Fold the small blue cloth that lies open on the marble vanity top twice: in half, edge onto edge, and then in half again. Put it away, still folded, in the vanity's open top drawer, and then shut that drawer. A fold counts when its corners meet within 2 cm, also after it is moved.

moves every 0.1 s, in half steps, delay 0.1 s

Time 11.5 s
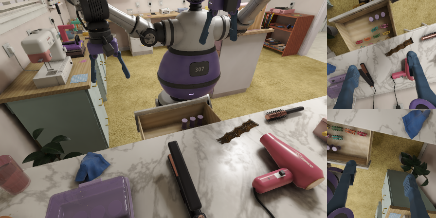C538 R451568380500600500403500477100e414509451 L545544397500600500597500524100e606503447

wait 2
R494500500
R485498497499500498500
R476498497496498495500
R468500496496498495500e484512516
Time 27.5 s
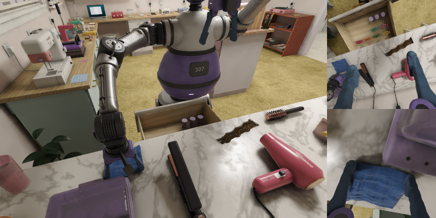C538 R463629328500600500405500469100e448553404 L545544397500600500597500524100e606503447

R491462508500480500500
R494482508500464500500e487484506
R495490507502454499500e491488508
R492488506500452500500
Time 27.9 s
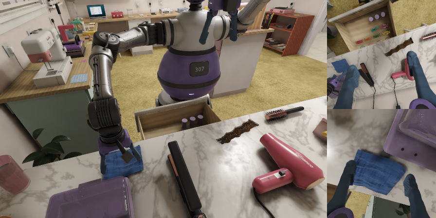C538 R461620330500600500411500455100e443548406 L545544397500600500597500524100e606503447

R491490508500452500500
R492490509500450500500
R492490509500450500500
R489488509500452500500
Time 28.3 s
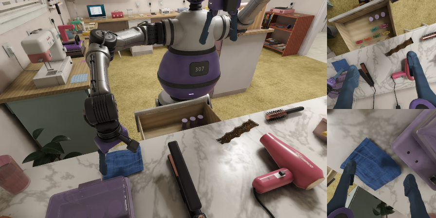C538 R459618332500600500437500422100e439546408 L545544397500600500597500524100e606503447

R489488509500452500500
R488490510500452500500e486488509
R489490512500452500500
R489488512500452500500
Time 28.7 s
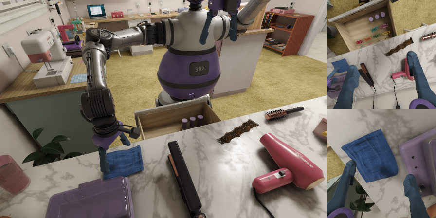C538 R457616333500600500465500406100e436545409 L545544397500600500597500524100e606503447

R491488511500450500500
R491490511500450500500
R488490510503454500500
R489490509501458502500
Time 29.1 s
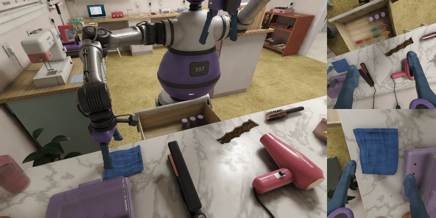C538 R455613336500600500502500400100e432544412 L545544397500600500597500524100e606503447

R492494506500468500500
R497496505500478500500
R498498504
R498498501500498500500
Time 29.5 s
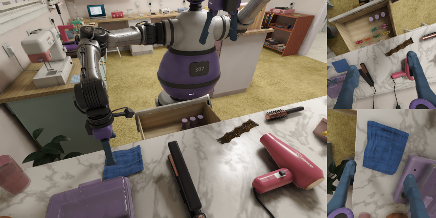C538 R453611337500600500527500404100e430544413 L545544397500600500597500524100e606503447

hold
hold
R508518501500502500483e505502496
R517536501500506500460e508508494
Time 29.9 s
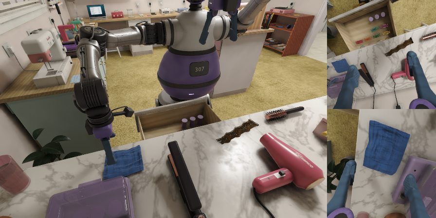C538 R453611338500600500528500404100e430545413 L545544397500600500597500524100e606503447

R523550502500508500460e511512491
R524556503500508500460
R521548503500508500464
R515538503
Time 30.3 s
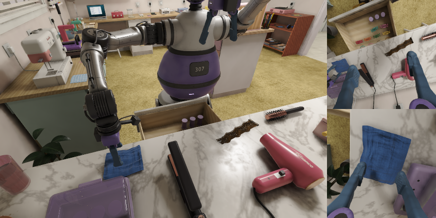C538 R457621338500600500523500403060e432547412 L545544397500600500597500524100e606503447

R508530501499502498500
R503528500
R500526500
R500524500500500500500
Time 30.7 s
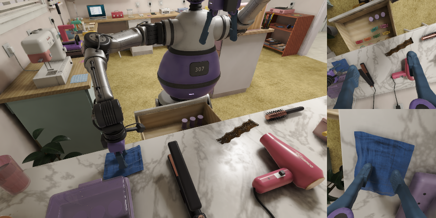C538 R459629339500600500521500402040e433550411 L545544397500600500597500524100e606503447

R500514500
hold
hold
R501506502500500500492
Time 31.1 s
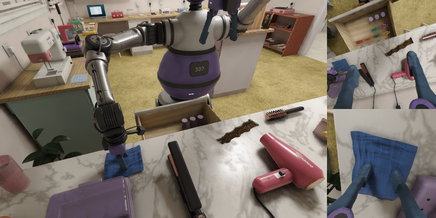C538 R460631338500600500521500402040e434552410 L545544397500600500597500524100e606503447

R501506502500500500490
R498506501500500500490
R496506501500500500490
R497506500500500500490
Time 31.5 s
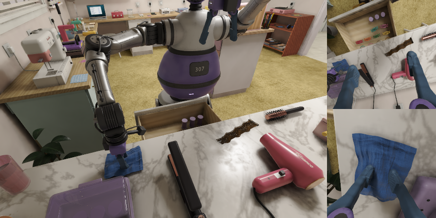C538 R460631339500600500521500402024e434552410 L545544397500600500597500524100e606503447

R500506500501500502490
R500506500501500502491
R497506500500500500495
R497506500500500500495
